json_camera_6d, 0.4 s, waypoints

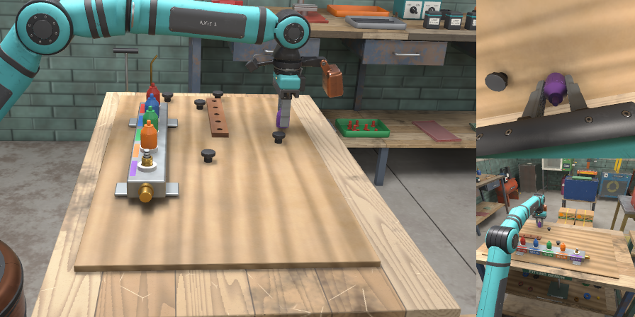R 112 -97 1468, -5 92 39, -10 -40 91, 31. Camera 525, 5 -92 -40
{"arm": {"position": [0.112, -0.097, 1.468], "rotation": [-0.994, -0.002, -0.108, -0.099, -0.397, 0.913], "gripper": 0.031}}

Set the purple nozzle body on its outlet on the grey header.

{"arm": {"position": [0.020, -0.103, 1.332], "rotation": [-0.994, -0.002, -0.108, -0.098, -0.397, 0.913], "gripper": 0.024}}
